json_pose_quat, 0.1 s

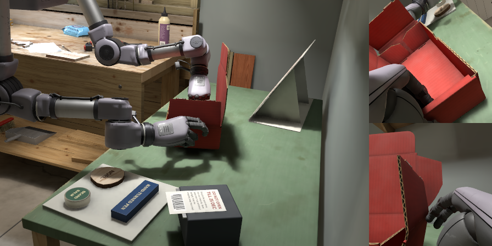R 503 -145 72, 57 59 -57, 77 -15 62, 56, tips 15 12 124, 24 83 125, 5 82 126, -11 40 66, -27 38 60. L 496 114 38, 1 3 -100, -3 100 3, 3, tips 14 -30 124, 21 -48 123, 5 -48 123, -12 -43 56, -28 -40 52. Base. Camera 513 -1094 515, -3 92 -39, 100 6 5
{"right": {"position": [0.503, -0.145, 0.072], "rotation": [0.010, 0.601, 0.651, 0.464], "gripper": 0.056, "thumb": [0.015, 0.012, 0.124], "index": [0.024, 0.083, 0.125], "middle": [0.005, 0.082, 0.126], "ring": [-0.011, 0.040, 0.066], "little": [-0.027, 0.038, 0.060]}, "left": {"position": [0.496, 0.114, 0.038], "rotation": [0.006, -0.017, 1.000, 0.016], "gripper": 0.003, "thumb": [0.014, -0.030, 0.124], "index": [0.021, -0.048, 0.123], "middle": [0.005, -0.048, 0.123], "ring": [-0.012, -0.043, 0.056], "little": [-0.028, -0.040, 0.052]}, "base": [0.000, 0.000, 0.000]}

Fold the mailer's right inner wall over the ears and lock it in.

{"right": {"position": [0.502, -0.145, 0.072], "rotation": [0.008, 0.602, 0.650, 0.464], "thumb": [0.017, 0.012, 0.124], "index": [0.024, 0.082, 0.126], "ring": [-0.011, 0.040, 0.065], "little": [-0.027, 0.037, 0.059]}, "left": {"position": [0.492, 0.111, 0.024], "rotation": [0.001, -0.016, 1.000, 0.012], "gripper": 0.000, "thumb": [0.020, -0.070, 0.105], "index": [0.020, -0.035, 0.116], "middle": [0.005, -0.033, 0.114], "ring": [-0.012, -0.043, 0.057], "little": [-0.027, -0.039, 0.052]}}
